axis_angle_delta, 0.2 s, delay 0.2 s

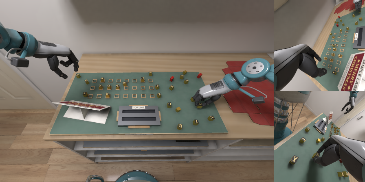R 430 -291 59, 0 0 -100, 7 100 0, 4, tips 15 33 124, 15 61 125, 6 44 72. L 484 255 208, 0 0 -100, -82 57 0, 19, tips 15 -23 125, 16 -70 126, 6 -43 74. Base. Head 0 52. Camera 143 0 519, 62 0 -78, 0 -100 0

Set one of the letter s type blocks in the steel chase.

right position: -1.1 6.3 2.6; rotation: -0.37 0.11 -0.92 16.4; gripper: 0.0; thumb: 0.1 0.8 -0.2; index: 0.1 -0.7 -0.2; middle: 0.0 0.0 -0.4
left position: 0.0 0.0 0.0; gripper: 1.8; thumb: 0.0 0.0 0.0; index: -0.1 0.0 0.0; middle: 0.0 0.0 0.1
base: 0.0 0.0 0.0
head: -0.2 0.0
